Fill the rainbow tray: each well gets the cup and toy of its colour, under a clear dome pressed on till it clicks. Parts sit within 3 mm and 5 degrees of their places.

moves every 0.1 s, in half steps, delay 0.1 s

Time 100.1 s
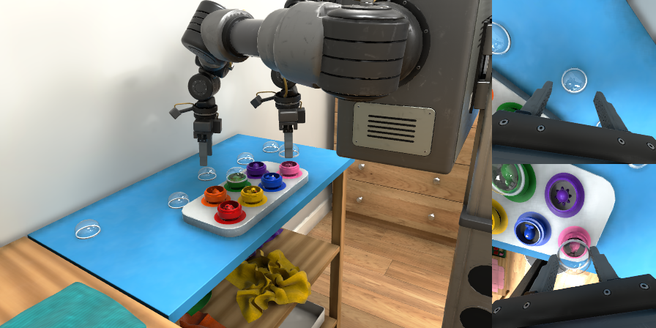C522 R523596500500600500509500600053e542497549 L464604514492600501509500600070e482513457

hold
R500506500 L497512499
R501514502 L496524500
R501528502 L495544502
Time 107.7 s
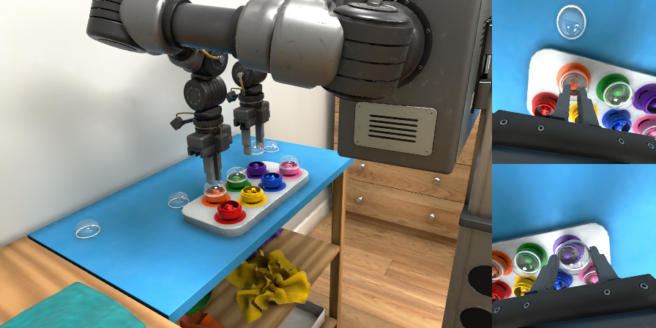C522 R500596505500600501557500582053e537501545 L474599466500600501557500582014e449501418

R500504485 L499516498
L499504498
R498502501498500501500 L486490504e501486497
L465474511e501472493
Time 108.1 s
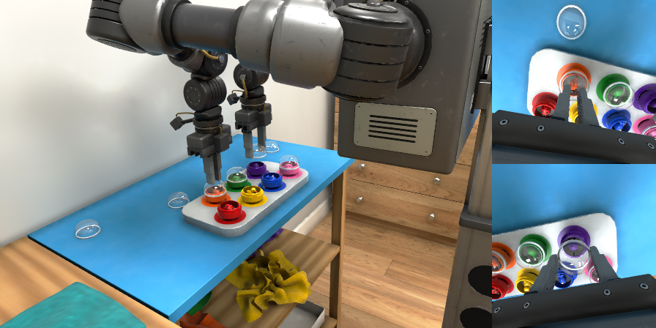C522 R500597502500600500557500582053e536502544 L473599466500600500557500582014e449500418

L441480520
L423508528
L416534528500500500540
R498500501 L423542528500500500540
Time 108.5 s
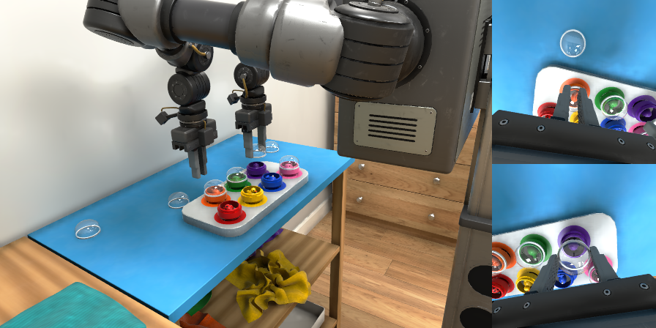C522 R501596502500600500557500582053e536502545 L460598471500600500557500582014e449501418

L440534522501500502540
L461520515501500502537
L479510507
hold
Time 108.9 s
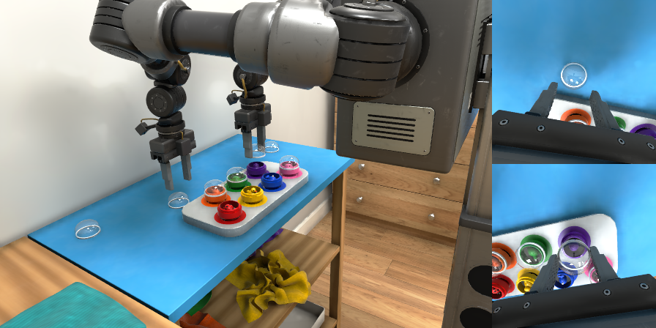C522 R500596502500600500557500582053e536501545 L449603475500600500557500582062e450505421

L498500501
hold
hold
hold
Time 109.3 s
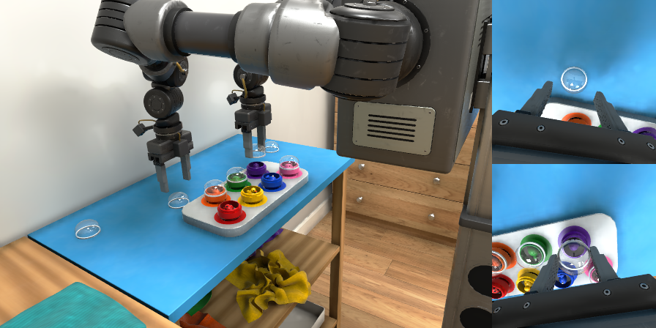C522 R500596502500600500557500582053e536501545 L448604475500600500557500582070e450505421

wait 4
L501502502
hold
hold
hold
R500506500 L499508498
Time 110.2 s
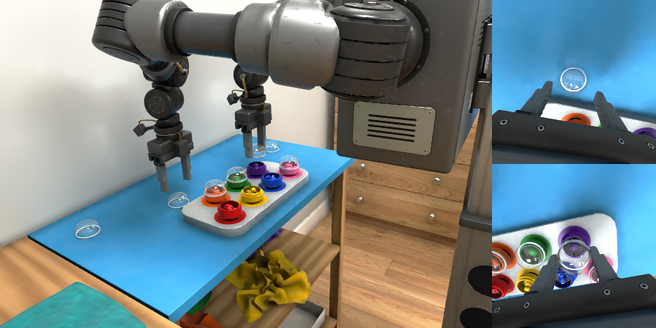C522 R500596502500600500557500582053e536501545 L448604475500600500557500582070e450506421

R500516500 L499522498
R500528500 L499542498
R500536500 L500556500
R500534500 L500550500
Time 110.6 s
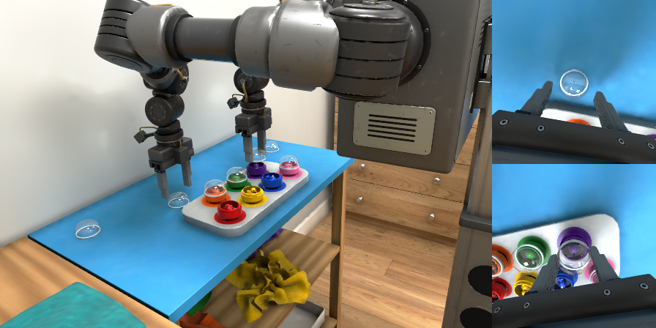C522 R500601502500600500557500582053e536505544 L448612475500600500557500582070e450511422

R500522500 L501532502
R502512499 L500516500
R500506500500500500510 L500508500500500500480
R500502500500500500508
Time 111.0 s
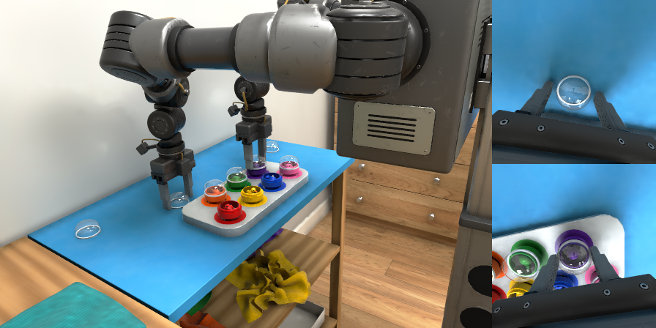C522 R500605502500600500557500582054e535508544 L448617475500600500557500582070e451515423

R500500500
hold
hold
hold
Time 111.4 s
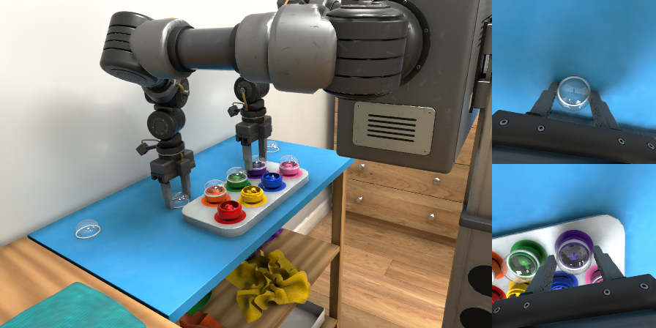C522 R500605502500600500557500582062e535508544 L448617475500600500557500582054e451515423

R500496500
R500476500
R500458500
R502458499
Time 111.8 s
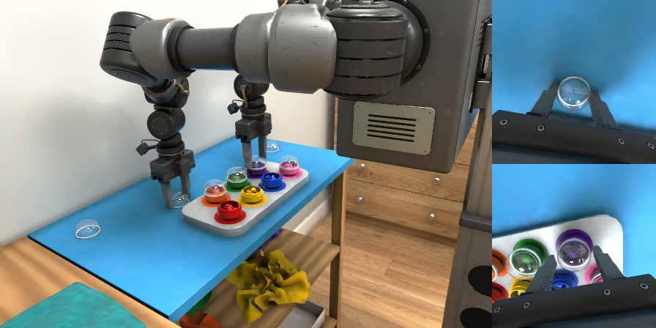C522 R500600503500600500557500582062e536505545 L448617475500600500557500582053e451515423

R502472499502500499460
R500486500500500500460
R500498500500500500460
R500504500500500500460
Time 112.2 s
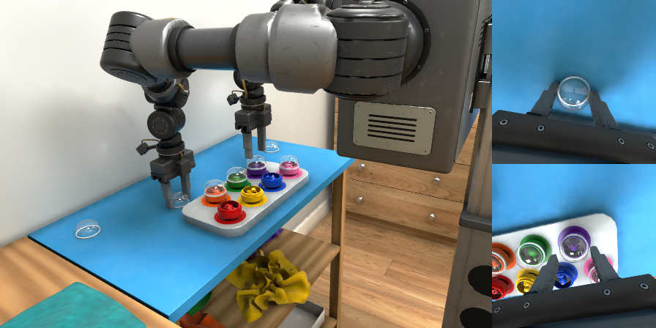C522 R500597502500600500557500582039e536502545 L448617475500600500557500582053e451515423

R500506500
R500508500
R500508500
R500512500
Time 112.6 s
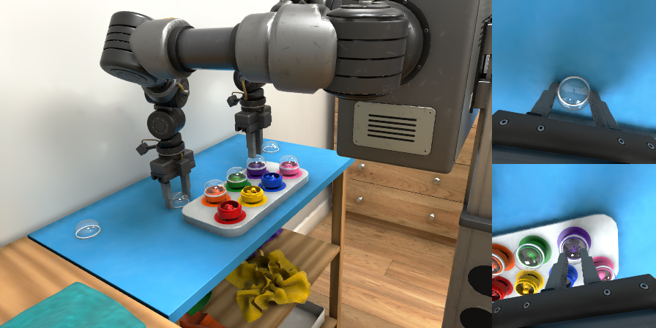C522 R500598502500600500557500582021e536503545 L448617475500600500557500582053e451515423

R500516500e496506495
R502520499
R502522499
hold
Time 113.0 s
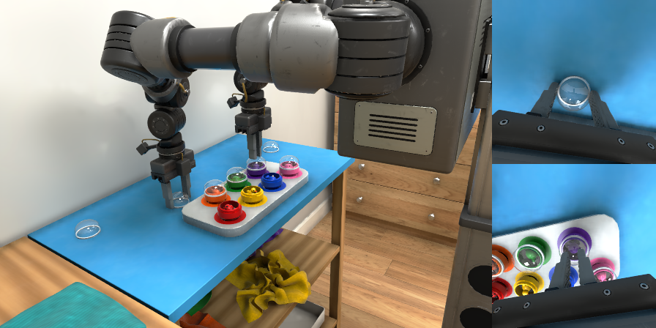C522 R500599502499600500557500582014e536503544 L448616475500600500557500582053e451515423

L498502501
R502506499
R502490505 L498498501
R507468532 L498482501
R515452563 L504458498
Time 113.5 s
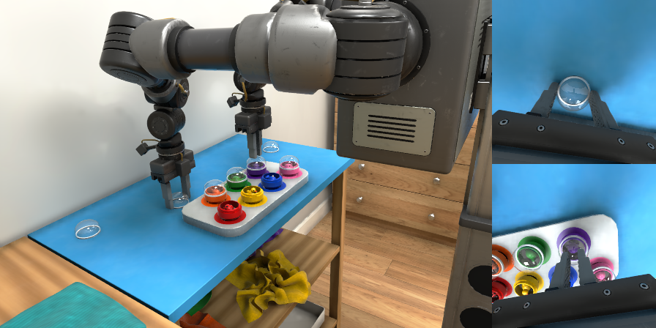C522 R501596505500600500557500582014e537501546 L448616475500600500557500582053e450514423

R523468597 L520420496e495440485
R530500616500500500540 L542396492e498420481
R530524627500500500540 L578402483e503420481
R528532628500500500540 L613424474e505440487
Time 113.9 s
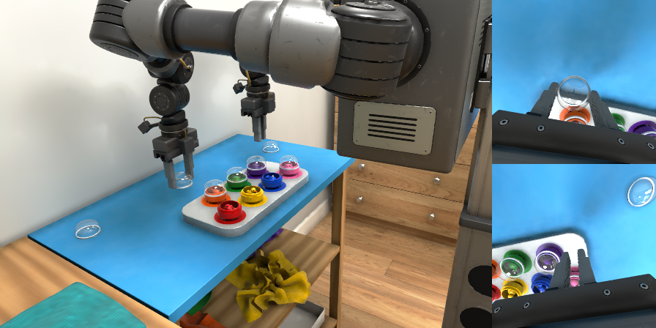C522 R506595528500600500557500582018e552499559 L457597473500600500557500582053e450500419

R527534626500500500540 L636456466
R528532623502500499538 L642482465
R525530611e549514531 L632508468
R521526598e536512521 L614522471
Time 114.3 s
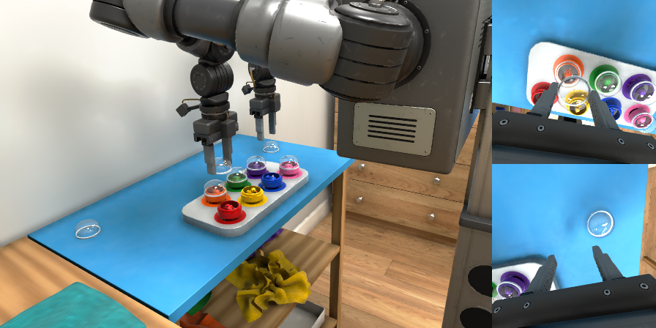C522 R511600550500600500557500582068e562503566 L481592467499600500557500582053e451495420

R516518570e526508515 L581526480
R510510542e514502507 L549522487
R501502517 L521512493
R500500504
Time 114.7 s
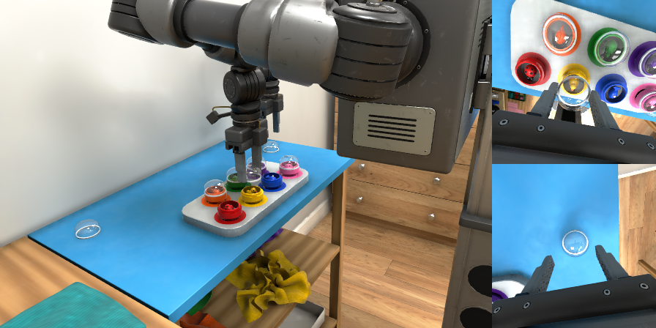C522 R514604563500600500557500582070e567505569 L496596464500600500557500582053e455499428

hold
hold
R500500500
R500504500 L500504500
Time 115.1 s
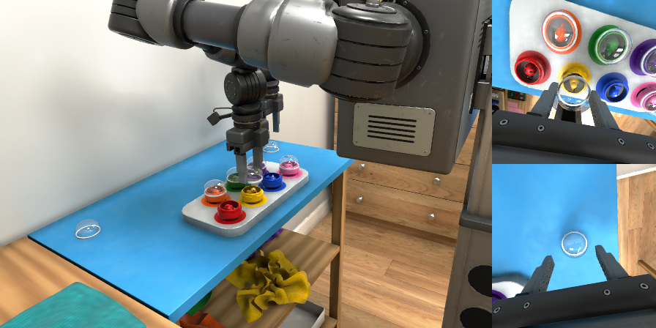C522 R514604564500600500557500582070e567505569 L496596463500600500557500582053e455500428

R500514500 L500510500
R500532500 L500520500
R501550502 L500532500
R501554502 L501536502
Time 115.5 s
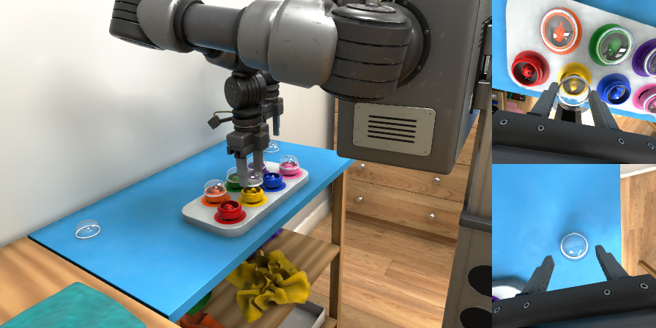C522 R514610564501600500557499582070e566509569 L496600463500600500557500582053e455503429

R498542501 L500528500
R500524500 L500516500
R500510500 L502508499
R500504500499500503480 L502504499501500502510
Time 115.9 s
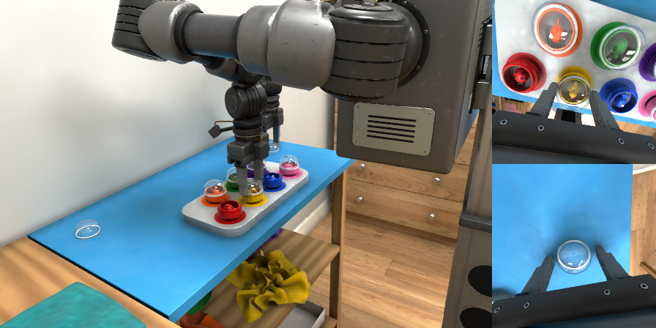C522 R514616564500600500557499582070e565513569 L496605463500600500557500582055e455507429

L500502500500500500507
R502500499500500500500 L500500500500500500500
hold
hold
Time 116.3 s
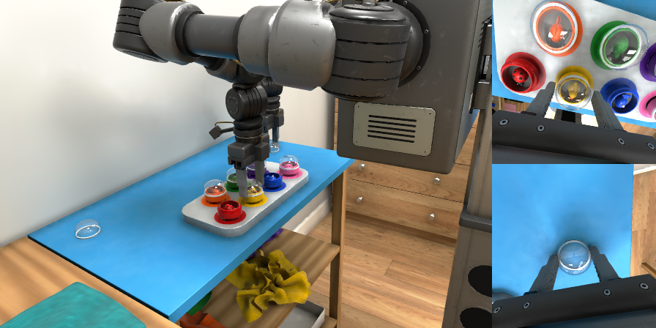C522 R514617564500600500557500582053e565513569 L496605464500600500557500582062e455507430

hold
R500500500 L500488500
L500466500
L500456500e502458495
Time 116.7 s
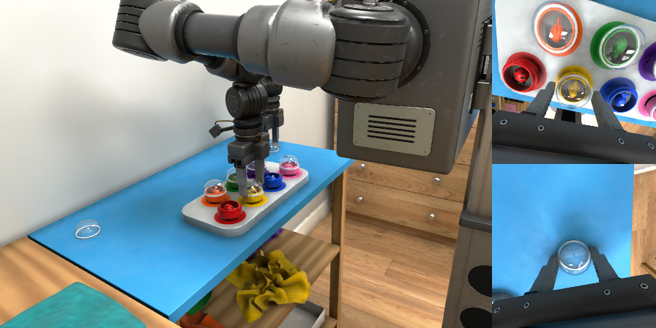C522 R514617564500600500557500582053e565513569 L496603464500600500557500582062e455506430

L500464500
L500480500500500500460
L500492500500500500460
L499502498500500500460
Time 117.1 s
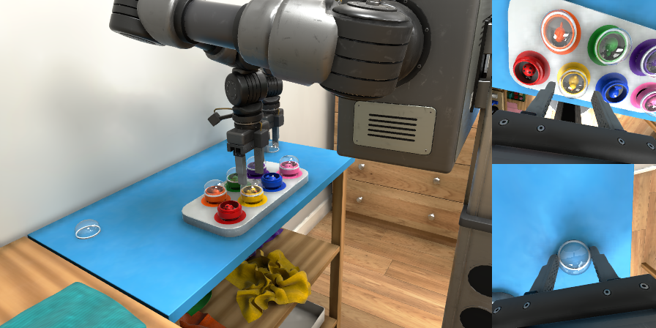C522 R514617564500600500557500582053e565513569 L496597464500600500557500582051e455500429

L501506497500500500463
L502508499
L500506500
L500508500
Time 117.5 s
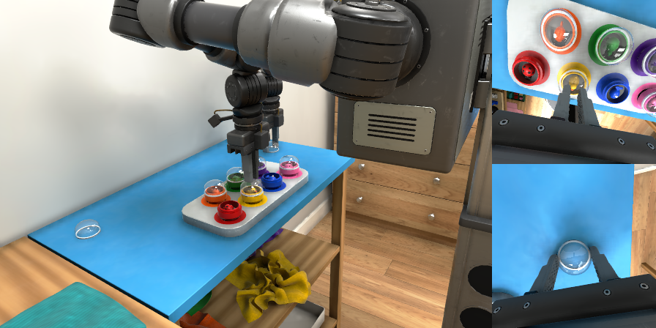C522 R514617564500600500557500582053e565513569 L496598463500600500557500582014e455501429

L500514500
L500518500
L500522500
L499524498
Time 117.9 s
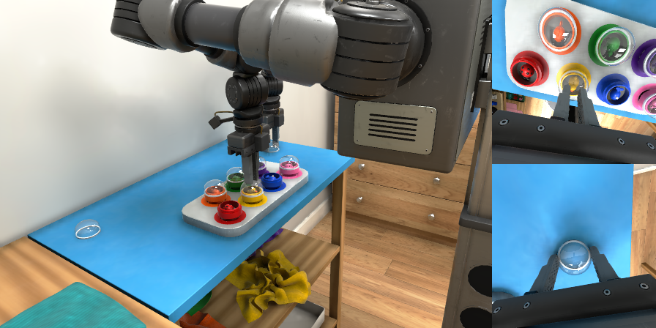C522 R515616564500600500557500582053e565513569 L497599464499600501557500582014e455502429

hold
L499514498
L499498498
R497492499 L481478497
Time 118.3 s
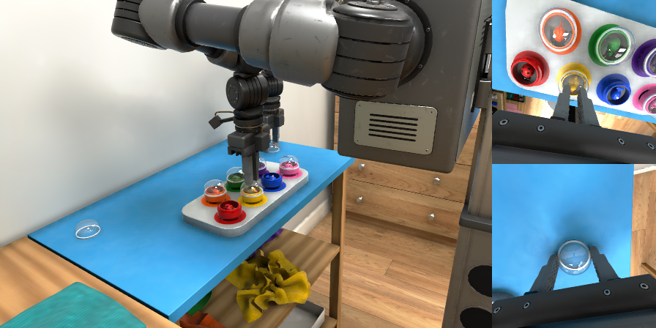C522 R514617564500600500557500582053e565513569 L496599463499600500557500582014e455501429

R499476494 L452458491499498498500
R498454470 L416462483500494500500
R495438434 L385486477500492500500
R494434402 L363508473500490500540e462502414
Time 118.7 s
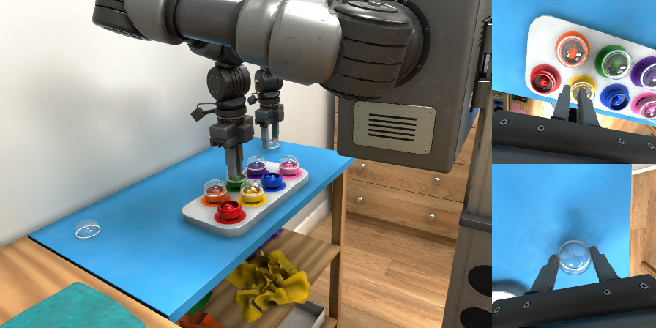C522 R514608558499600500557500582053e566508569 L481592461500600500554500584014e449497416

R493440381 L358518471500490500540e467510421
R493452372 L359520473500490500540e474514433
R494458367 L360520475500488500540e480512441
R495468365e434476450 L362522474501488502527e486516458
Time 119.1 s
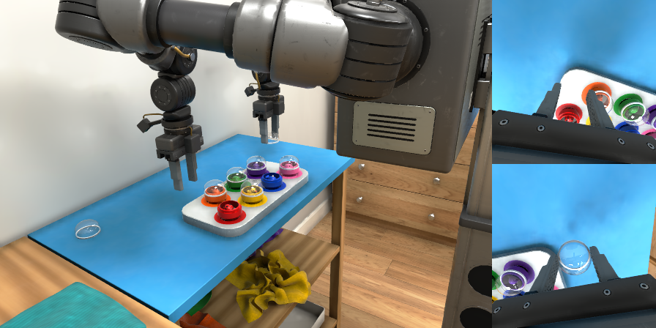C522 R512598532499600500557500582053e557501563 L451597455501600499547500588055e443499401

R494474363e426480441 L362522474501490502500e490518474
R492482359e419488431 L359522473501490502500e494520487
R493492361e416500419 L360522475501490502500
R494500367e421504417 L367520476501488502500
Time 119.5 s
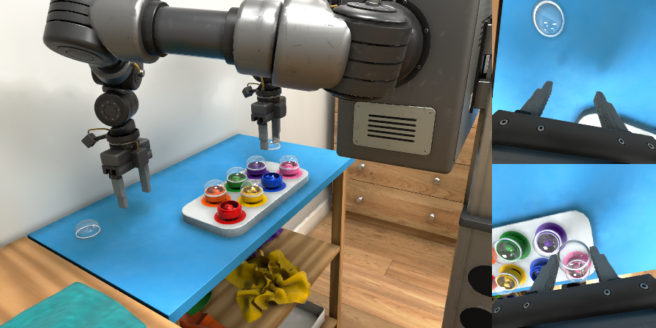C522 R511594503500600501557500582053e541498549 L422601449501600500541500591070e442504398

R494508382e431510419 L380516481501490502500e503542531
R497514409 L408512486501492502500e506542534
R497514440 L439508492499494503500
R500510470 L469504499499496503500
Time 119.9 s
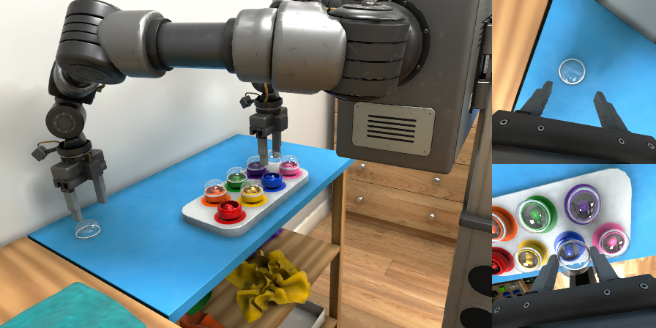C522 R510596483500600500557500582053e529501534 L401604445501600500535500594070e443511405

L488500503
R502500499
hold
hold
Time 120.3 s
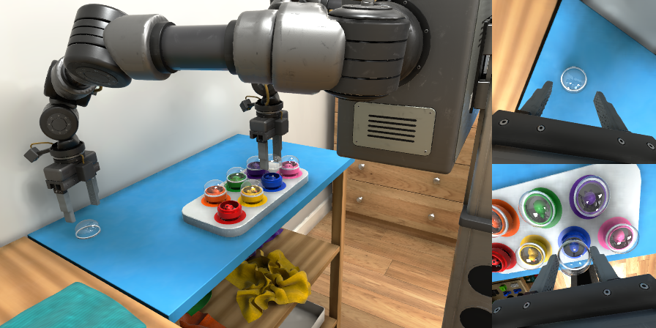C522 R510596481500600500557500582053e528501533 L400604445500600500534500594070e443512406

R500506500 L500510500
R500516500 L500522500
R498528501 L500542500e500542509
R498536501 L498554501
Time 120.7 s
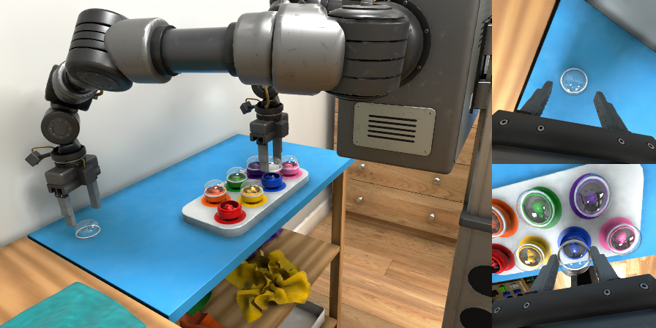C522 R510599482500600500557500582053e528504533 L400608445500600500534500594070e444516407

R500532500 L500550500
R500522500 L498532501
R503512501 L500516500
R502506499500500500510 L502506499500500500480
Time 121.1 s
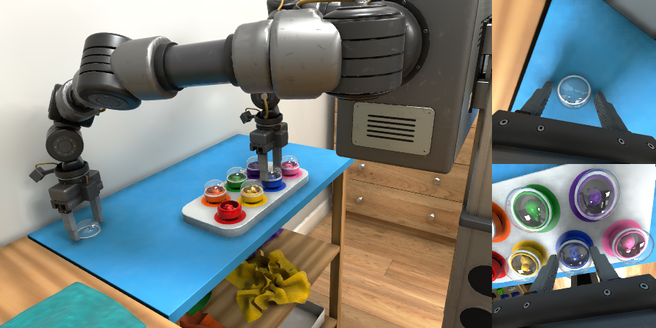C522 R510605482500600500557500582054e527508533 L399616445500600500534500594070e445522409

R500502500500500500508 L502502499
L500502500
hold
R500496500 L500500500
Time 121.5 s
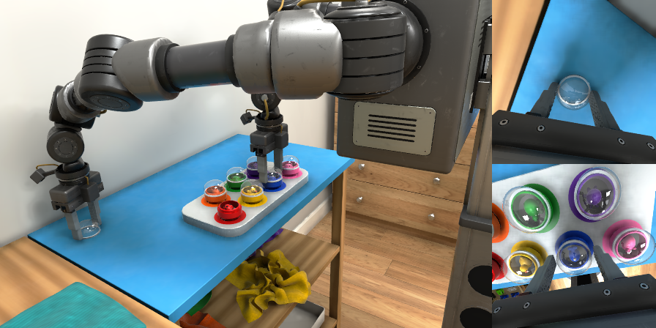C522 R509605482500600500557500582062e527509533 L400617445500600500534500594053e445523409

R500476500 L504492500
R500456500 L513482501
R502458499 L537470499500502500500
R504472498500500500460 L561464499
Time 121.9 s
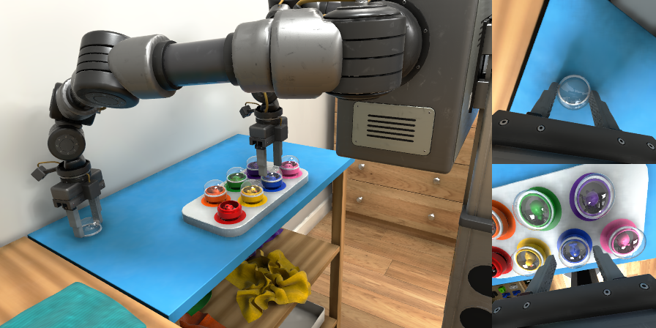C522 R509598482500600500557500582062e528504533 L403613445500600500535500594053e443519405

R502486499500500500460 L576464499500504500500
R500498500500500500460 L581468501500508500500
R500506500500500500462 L586470501500510500500
R500508500 L589472502499508498500
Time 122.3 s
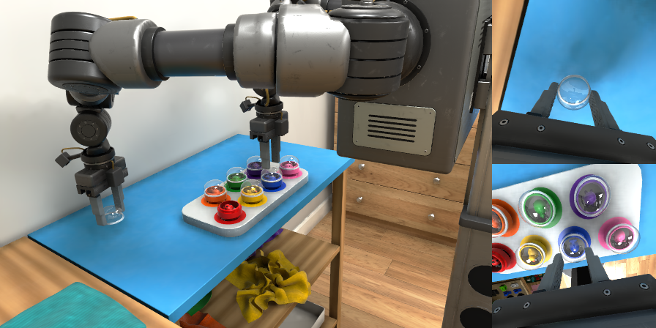C522 R510597482500600500557500582023e528503534 L420607445499600500539500592053e440512394

R500506500 L590474500499508498500
R500506500 L590476500499508498500e499476483
R500512500 L591478499499508498500
R501516502 L592480501499508498500
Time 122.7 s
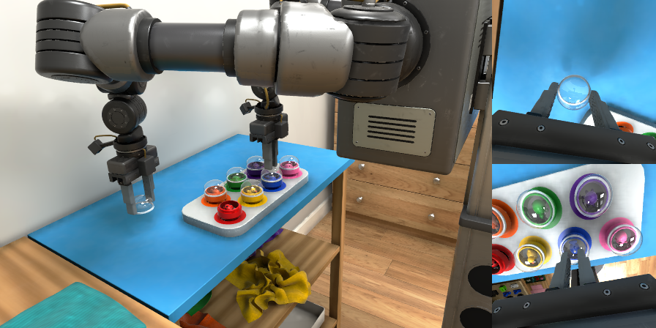C522 R510598481500600500557500582014e528504533 L438601445499600500544500590053e440508390

R501520502 L589482502499508498500
R501524502 L589484502499508498500e505470515
L589486502499508498500e507466525
R503520501 L590488501499510498500e507478530
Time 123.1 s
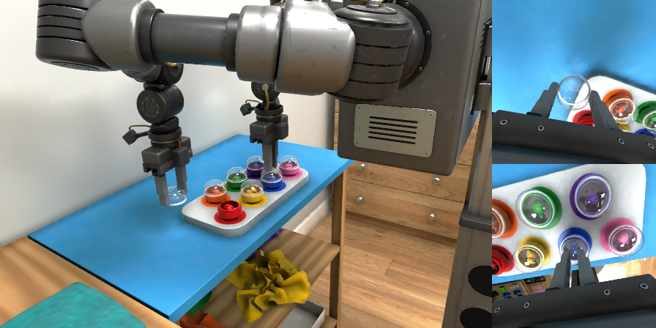C522 R509599481499600500557500582013e528504533 L458597445499600500549500587053e441503393

R501504502 L589492502499510498500e506492532
R505484507 L586494501499508498500e509494540
R519450529 L580496502499508498500
R540422556e555432559 L572496501500508500500
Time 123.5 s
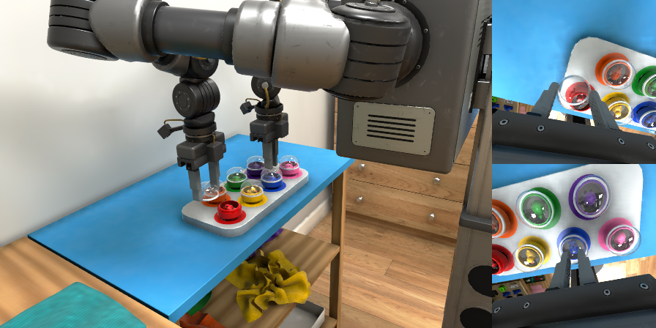C522 R511595484500600500557500582014e530500536 L475596445500600500555500584053e443501401

R564432590e583434584 L555498500
R579456614500500500540e604460602 L533500501500502500500
R586478624499500498540e619486605 L514502502499502498500
R586490624499500498540e630482596
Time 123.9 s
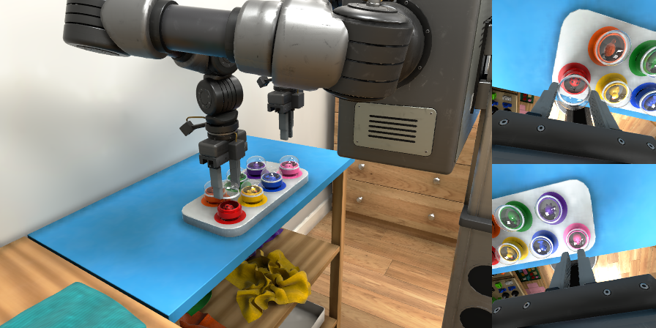C522 R526584505499600500557500582024e551491556 L483596445500600500557500582053e445501407

R578500612500500500540e628480577
R568504594500500500540e613494557
R549506566502500499540
R530506543502500499540
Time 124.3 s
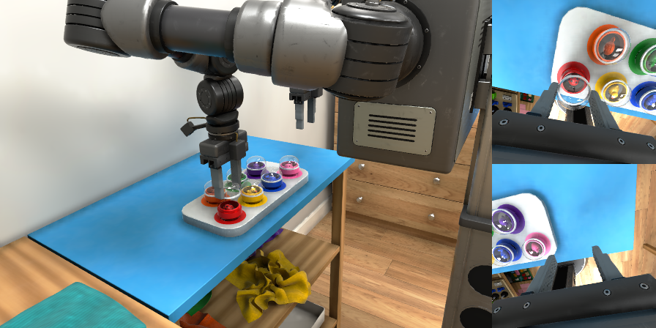C522 R540584525499600500557501582075e574490569 L483596445500600500557500582053e445502407

R512504521501500497535
hold
hold
hold
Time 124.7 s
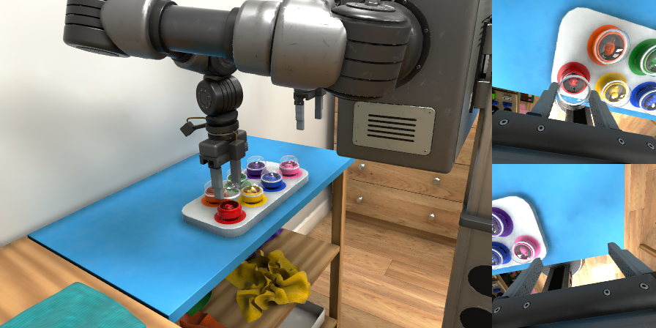C522 R542585528500600500557500582110e577490570 L483596445500600500557500582053e445502407

hold
L502506499
R500500500 L502516499
L501528497
